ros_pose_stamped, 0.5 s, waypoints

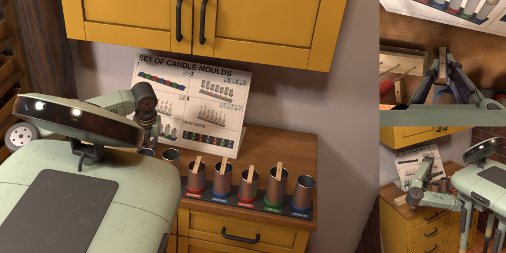R 636 27 39, 17 1 -98, 11 -99 1, 14. Camera -478 -339 1017, 78 16 -60, 22 -97 3
pose: {position: {x: 0.6358, y: 0.0274, z: 0.0388}, orientation: {x: -0.995, y: -0.055, z: -0.088, w: 0.002}}
gripper: {position: 0.0136}

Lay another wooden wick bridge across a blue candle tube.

pose: {position: {x: 0.6006, y: 0.0232, z: 0.1483}, orientation: {x: -0.992, y: -0.027, z: -0.126, w: 0.001}}
gripper: {position: 0.0067}
